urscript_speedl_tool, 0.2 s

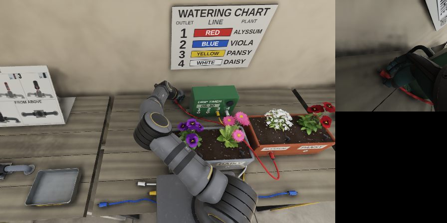R 54 699 597, -6 99 11, 84 -1 54, 25, tips 13 21 104, 20 58 105, 5 58 105. Base. Head -3 53. Camera 1558, 0 80 60, 100 0 0

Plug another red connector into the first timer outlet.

speedl(in_tool([-0.001, 0.000, 0.005, 0.00, 0.00, 0.00]), a=5)
rq_move(175)
set_thumb([0.000, 0.000, 0.000])
set_index([0.000, 0.000, 0.000])
set_middle([0.000, 0.000, 0.000])
set_base([0.000, 0.000, 0.00])
set_head([0.00, 0.00])
